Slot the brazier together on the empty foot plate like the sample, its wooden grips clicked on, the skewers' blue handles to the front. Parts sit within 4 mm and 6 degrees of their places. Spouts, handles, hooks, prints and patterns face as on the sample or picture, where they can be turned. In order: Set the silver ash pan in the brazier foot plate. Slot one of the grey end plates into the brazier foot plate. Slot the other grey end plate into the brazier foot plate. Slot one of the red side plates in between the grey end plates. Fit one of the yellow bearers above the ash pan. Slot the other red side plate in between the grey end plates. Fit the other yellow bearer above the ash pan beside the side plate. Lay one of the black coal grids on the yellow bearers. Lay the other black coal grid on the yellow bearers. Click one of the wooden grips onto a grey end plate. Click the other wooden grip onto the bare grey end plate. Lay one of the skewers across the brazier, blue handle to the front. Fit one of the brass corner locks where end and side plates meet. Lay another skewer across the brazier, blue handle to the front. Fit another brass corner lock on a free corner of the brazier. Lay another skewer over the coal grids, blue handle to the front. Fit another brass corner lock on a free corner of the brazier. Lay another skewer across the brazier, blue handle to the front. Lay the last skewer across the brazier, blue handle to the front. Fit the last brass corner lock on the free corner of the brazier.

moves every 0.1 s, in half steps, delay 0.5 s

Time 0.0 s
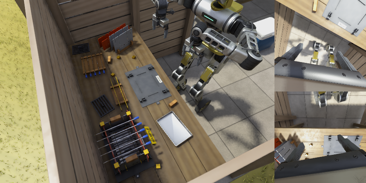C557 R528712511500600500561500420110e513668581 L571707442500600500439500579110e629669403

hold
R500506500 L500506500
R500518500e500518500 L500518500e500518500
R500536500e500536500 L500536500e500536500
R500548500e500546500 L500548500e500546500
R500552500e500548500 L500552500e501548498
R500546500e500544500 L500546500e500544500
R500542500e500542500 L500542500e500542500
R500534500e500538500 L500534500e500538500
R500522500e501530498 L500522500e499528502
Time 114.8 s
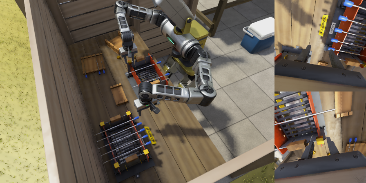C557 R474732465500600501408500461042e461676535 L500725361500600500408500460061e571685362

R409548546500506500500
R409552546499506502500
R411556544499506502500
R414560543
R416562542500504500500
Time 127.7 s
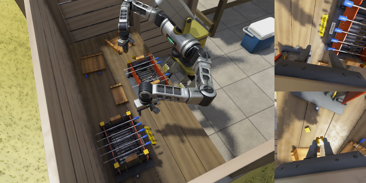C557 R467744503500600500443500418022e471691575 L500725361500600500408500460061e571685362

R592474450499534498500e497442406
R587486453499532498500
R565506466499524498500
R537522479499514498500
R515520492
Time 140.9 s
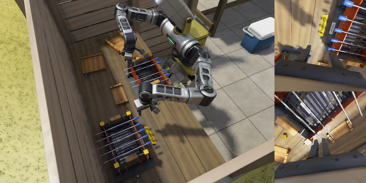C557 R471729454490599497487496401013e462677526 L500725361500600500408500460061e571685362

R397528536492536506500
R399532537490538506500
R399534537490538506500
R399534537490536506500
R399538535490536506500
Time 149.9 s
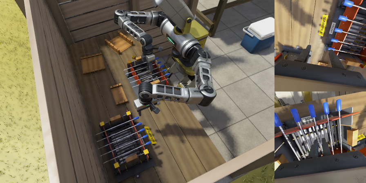C557 R510737447513595471538468413014e460684521 L500725361500600500408500460061e571685362

R455504598522470504500
R453512597522470502500
R453518597520470501500
R453526597521470499500e508526569
R453536597521470499500e513526566
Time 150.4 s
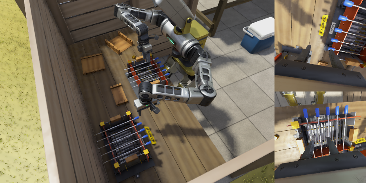C557 R504725459513597481549477416042e461679531 L500725361500600500408500460061e571685362

R456544594521470498500e515528568
R457554590519472497500
R462566581518474496500
R466578572516478496500
R473588555513482497500
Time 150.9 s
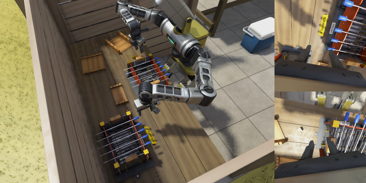C557 R490729488514599505573493432042e461685551 L500725361500600500408500460061e571685362

R482594537509488498500
R490586520504494499500
R496566507e501520502
R500540500
R501516498
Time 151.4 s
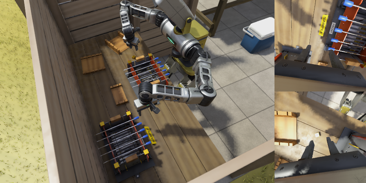C557 R480746510515596524587499451042e466695567 L500725361500600500408500460061e571685362

hold
hold
R500510500500498500500
R500522500500496500500
R501526498
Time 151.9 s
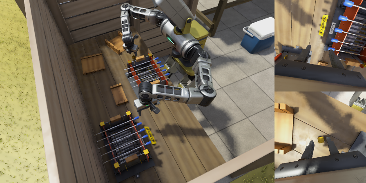C557 R478763513514595527589500454042e467702570 L500725361500600500408500460061e571685362

R501526498
R500522500
R500514500
R500508500
hold
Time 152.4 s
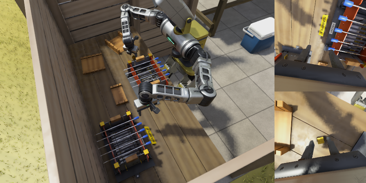C557 R478767513514595528590500456042e467704570 L500725361500600500408500460061e571685362

hold
R500498500500500500460
R500498500500500500460
R500500500500500500460
hold
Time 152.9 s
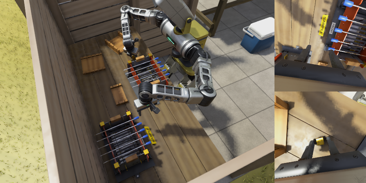C557 R478771513514595528590500456042e467706569 L500725361500600500408500460061e571685362

R500496500
R500480500
R500456500
R503428497
R504408493500502500500
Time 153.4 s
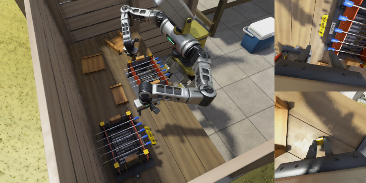C557 R478771513514595528590500456022e467706569 L500725361500600500408500460061e571685362

R509400482500504500500e492456485 Le500498500
R516402471500506500500e486456467
R524408457500508500500e482446452
R531416446500512500500e483436441
R536426435500516500500e483442431
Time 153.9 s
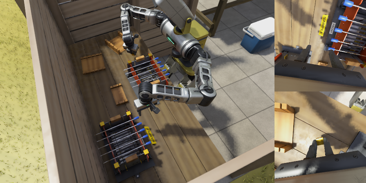C557 R479759513514595527590500456022e467702570 L500725361500600500408500460061e571685362

R542438429500516500500e486452424
R546448421498518499500e490458414
R550456416498520499500e495460412
R553466413498520499500e500466407
R555474411498520499500e509466407
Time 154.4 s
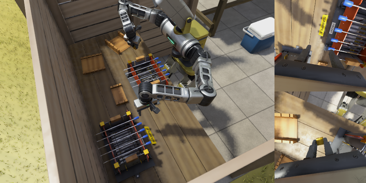C557 R485734502515595526586501448022e463688560 L500725361500600500408500460061e571685362

R558482410498520499500e514470409
R558488410498520499500e521474408
R558494410500522500500
R558498410500522500500
R560504410498520499500
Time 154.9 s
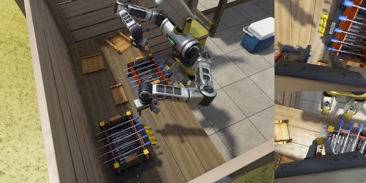C557 R498722480519596522575500434022e461677537 L500725361500600499408500460061e571685362

R559508412499520498500
R559514412499522498500
R561520413498522499500
R560528417498520499500
R554534423501518498500
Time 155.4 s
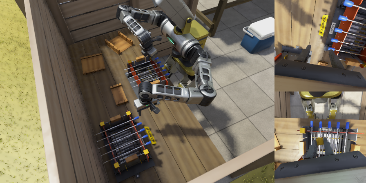C557 R514719455523596519561501421022e467670511 L500725361500600500408500460061e571685362

R537536446501512498500
R521532468498508499500
R506518485
hold
R498502499
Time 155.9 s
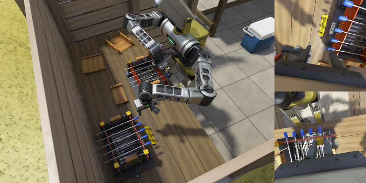C557 R531724432527595514545500411022e479672489 L500725361500600500408500460061e571685362

hold
hold
hold
R498508501
R496518501
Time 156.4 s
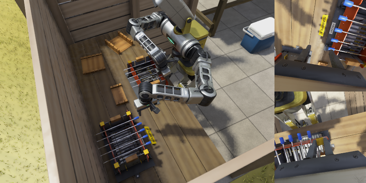C557 R535730426528595512540500408022e484675482 L500725361500600500408500460061e571685362

R498522499
R500520500
R500514500
hold
hold
hold
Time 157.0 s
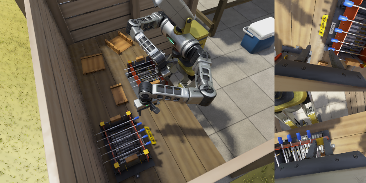C557 R534733426528595512540500408022e484676482 L500725361500600500408500460061e571685362

R500500500500500500520
hold
hold
hold
R500490500
R500470500
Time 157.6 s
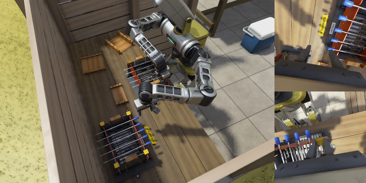C557 R534735426528595512540500408022e483678482 L500725361500600500408500460061e571685362

R484452506499500502500
R456444517499500504500
R430450529498500508518
R416460535495500509500
R408470539495500509500e462478562
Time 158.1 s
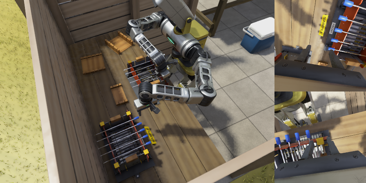C557 R534733426528595512540500408042e483678482 L500725361500600500408500460061e571685362

R404478540497500510500e466482563
R402482540497500510500e469488562
R402484540497500510500
R402484540497500510500
R402488540497500510500
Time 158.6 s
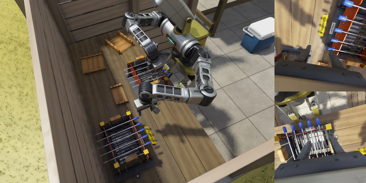C557 R518720432523597509540499408060e478671491 L500725361500600500408500460061e571685362

R402490540495500509500
R404492540495500511500
R404496540497500512500
R402498540497500510500e489504547
R402504540495500509500e491504547
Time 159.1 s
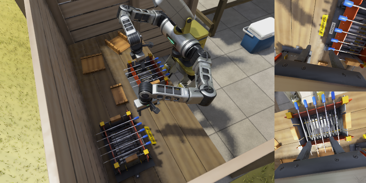C557 R494716442515599507540500408060e469669508 L500725361500600500408500460061e571685362

R405510538495500511500
R423516531497500510500
R449524521
R472520511499500502500
R491510504499500502500
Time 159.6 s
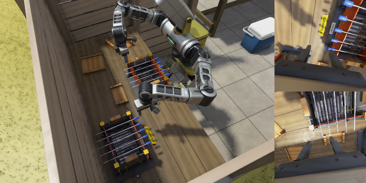C557 R465714454506600502540500408060e464670523 L500725361500600500408500460061e571685362

R500502500
hold
hold
hold
hold
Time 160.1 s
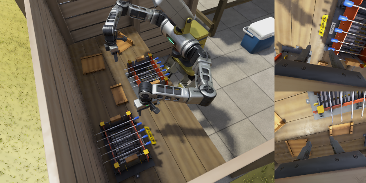C557 R450719461501600500540500408060e462674531 L500725361500600500408500460061e571685362

hold
hold
hold
hold
hold
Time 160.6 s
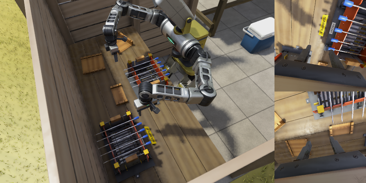C557 R450719461500600500540500408060e462674531 L500725361500600500408500460061e571685362

hold
hold
hold
hold
hold
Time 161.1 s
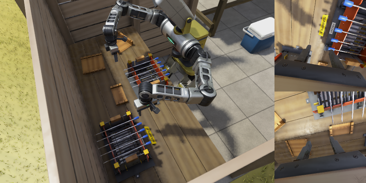C557 R450719461500600500540500408060e462674531 L500725361500600500408500460061e571685362

done
